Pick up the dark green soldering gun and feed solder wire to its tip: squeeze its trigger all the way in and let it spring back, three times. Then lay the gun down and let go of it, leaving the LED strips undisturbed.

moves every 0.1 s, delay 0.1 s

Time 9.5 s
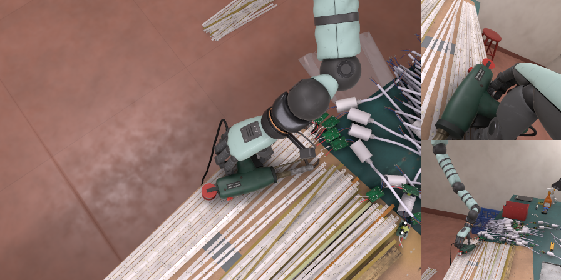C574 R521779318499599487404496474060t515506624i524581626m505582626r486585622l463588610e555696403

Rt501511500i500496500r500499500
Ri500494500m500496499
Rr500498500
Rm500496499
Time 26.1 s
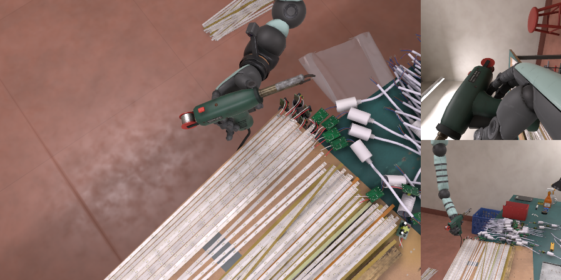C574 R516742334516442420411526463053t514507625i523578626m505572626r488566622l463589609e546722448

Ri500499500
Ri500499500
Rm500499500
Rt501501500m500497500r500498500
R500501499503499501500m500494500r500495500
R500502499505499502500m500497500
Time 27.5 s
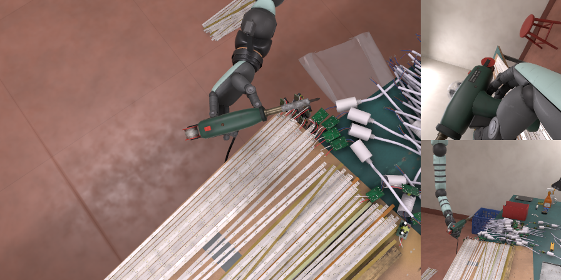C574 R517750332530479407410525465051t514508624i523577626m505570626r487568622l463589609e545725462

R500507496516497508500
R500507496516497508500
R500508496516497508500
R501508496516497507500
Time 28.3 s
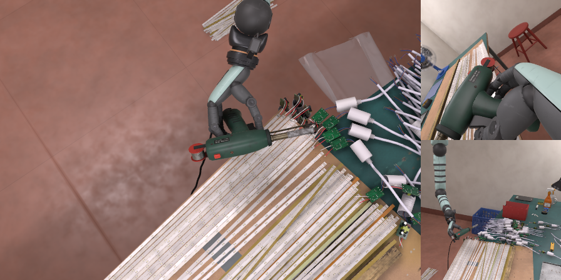C574 R517759329538534414408520467051t514508624i523577626m505570625r487568622l463589609e544725462

R502507495516497508500
R502508495516497507500
R501508495516497507500
R501508495516497508500
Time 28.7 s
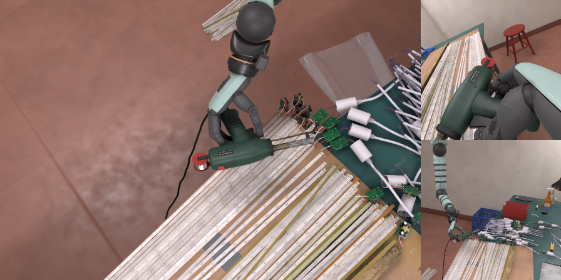C574 R518764327537558428407518467051t514508624i523577626m505570625r487568622l463589609e543724456

R501508495516497508500
R501508495516497508500
R501508496514497507500
R501508497512497506500t502508500
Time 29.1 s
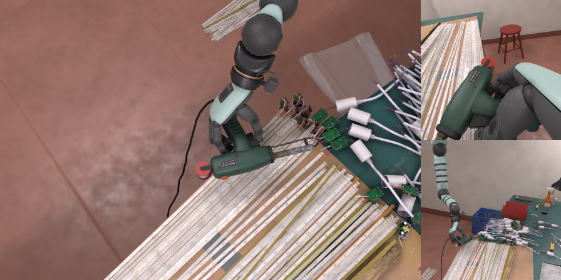C574 R518769326532578446407515467051t514508624i523577626m505570625r487568622l463589609e543722446

R500511498509498504500
R500511498505499502500
R500507500502500501500
hold
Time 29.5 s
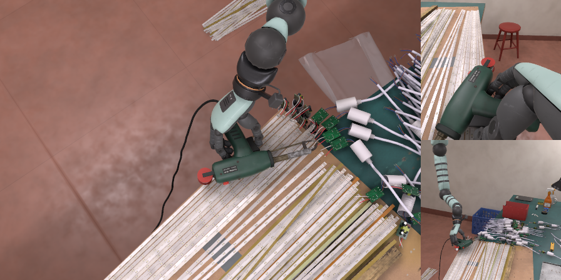C574 R518774326529585456407515466051t515508625i523578626m505570625r487568622l463589609e544720439

hold
hold
hold
hold
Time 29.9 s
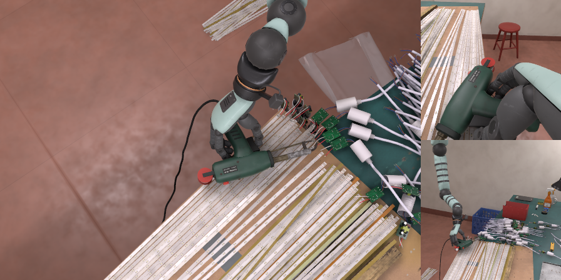C574 R518774326529585456407515466051t515508625i523578626m505570625r487568622l463589609e544720439

hold
hold
hold
hold
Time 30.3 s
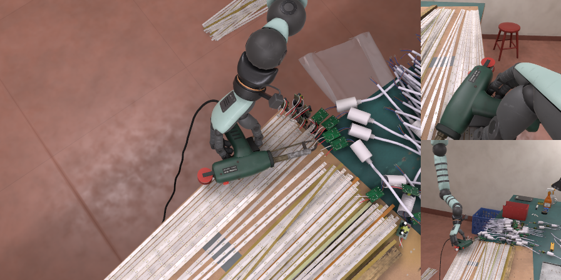C574 R518774326529585456407515467051t515508625i523578626m505570625r487568622l463589609e544720439

R500505499503500501500
R499509498505500502500
R500508498504500501500
R500507499504500501500
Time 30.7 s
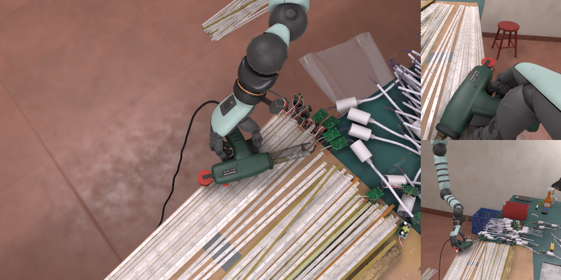C574 R518777325528587460407515467051t515508625i523578626m505570625r487568622l463589609e544719436

R500506500503500501500t500509500m500499500
R500504498502500501500
hold
hold
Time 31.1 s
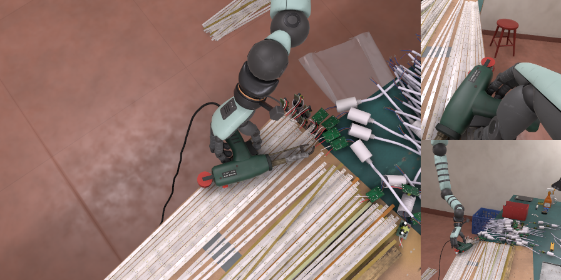C574 R518779325527589464407515468051t514508625i523578626m505570625r487568622l463589609e544717433

hold
hold
R500501501
hold
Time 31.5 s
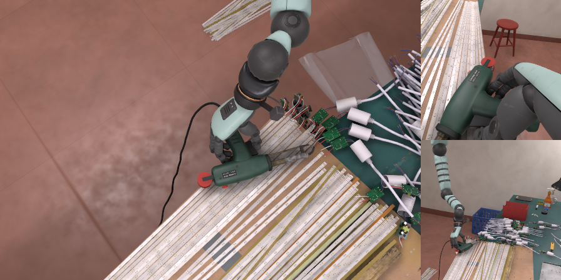C574 R518779325527589464406515468051t514508625i523577626m505570625r487568622l463589609e544717433

hold
hold
Rt500504500i500497500
Rt500501500i500499500m500499500
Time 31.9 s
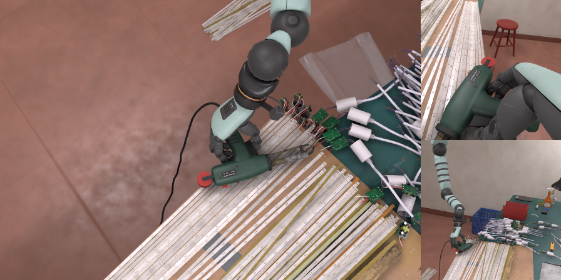C574 R518779325527589464406515468051t514508625i523577626m505570625r487568622l463589609e544717433

Rt500499500i500501500m500501500r500501500l500501500
hold
Rt501500500i500501500m500502500r500502500l500502499
R500501500t500499500i500502500m500502500r500502500
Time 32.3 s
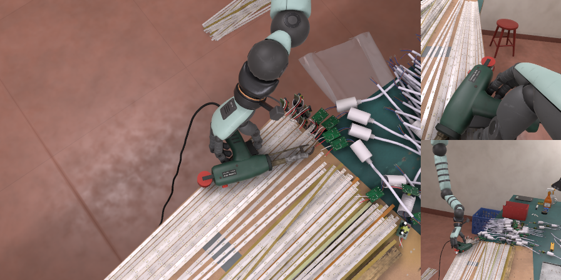C574 R518780325527589464406515468055t514506624i523579626m505572626r487568622l463589609e544717433

Rt500496500i500505500m500505500r500505500l499505498
Rt500493500i501511500m500513500r499511500l499507498
Rt501491500i502516499m500520499r499513500
Rt501495500i501511499m500517499r499514500l498508497
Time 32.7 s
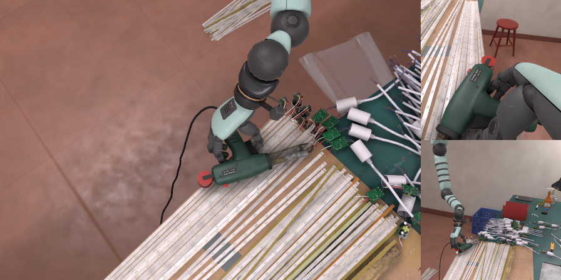C574 R518780325527589464406515468069t514500625i524587626m505581626r487577622l462593608e544717433

Rt501499500i500503500m500508500r499514500l499505498
Rt500502500m500501500r499509500l500502499
Rt500503500i500498500
Rt500503500m500499500l500499501
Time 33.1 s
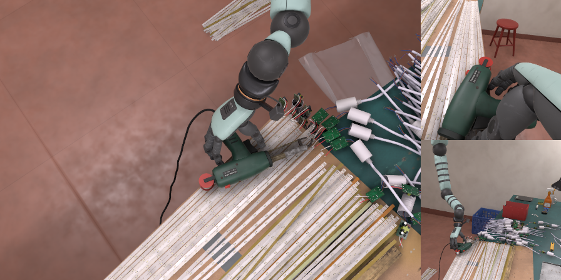C574 R518780325527589464406515468081t515497625i525593625m505593625r485592622l461598606e544717433

Rt500503500i500499500m500499500l500498501
hold
Rl500498501
hold
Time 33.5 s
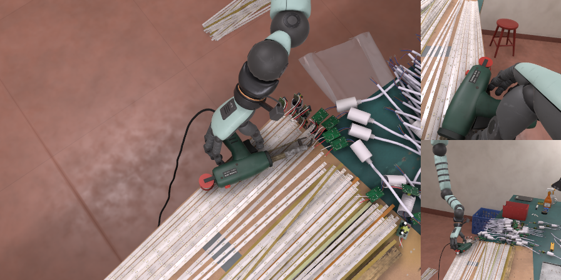C574 R518780325527589464406515468076t515501625i525592625m505592625r485592622l462595607e544717433

hold
hold
R500494500t500497500i500503500m500503500r500503500l500502499
R499487500501500502500t500494500i501507500m500506500r499506500l499504498
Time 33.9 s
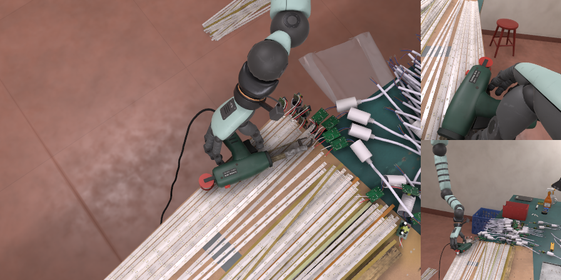C574 R518780325527589464406515468075t515501625i525592625m505592625r485592622l462595607e544717433

R498481500501501503500t500493500i501508500m500508500r499507500l499505497
R497477501501501503500t500495500m500505500
R496470504501501504500l499503499
R496464506501501506500l500502499
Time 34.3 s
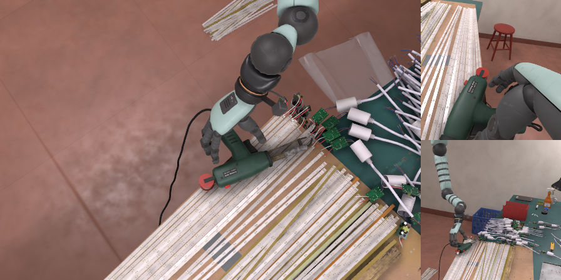C574 R516770326522591465406511469091t515494625i525600625m505600625r484600622l462596606e545717432

R497463507502501505500
R497467508502501504500
R497473507501501504500
R498481507501501503500
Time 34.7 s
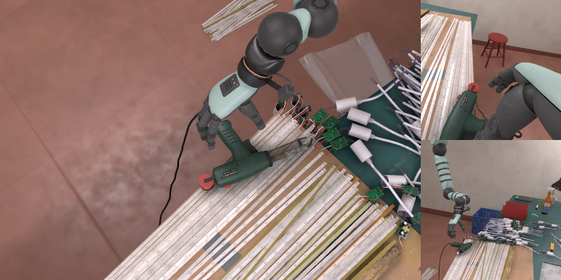C574 R514755329515593466404505471092t515493625i525600625m505600625r484600622l461598605e548716429

R499490504
hold
hold
hold
hold
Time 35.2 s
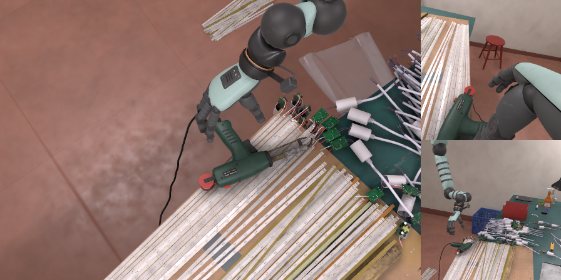C574 R514751331513593467404503472092t515493625i525600625m505600625r484600622l461598605e549715428

hold
hold
hold
R500499500
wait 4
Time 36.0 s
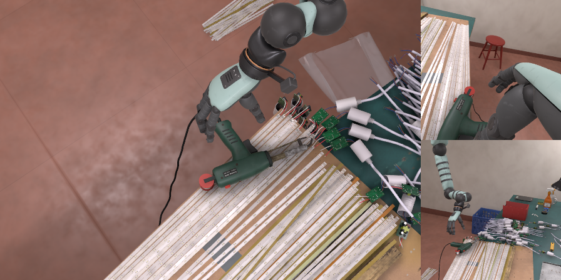C574 R514751331513593467404503472092t515493625i525600625m505600625r484600622l461598605e549715427

hold
hold
hold
hold
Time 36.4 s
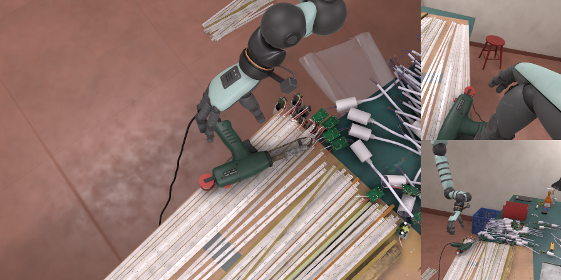C574 R514751331513593467404503472092t515493625i525600625m505600625r484600622l461598605e549715427

done
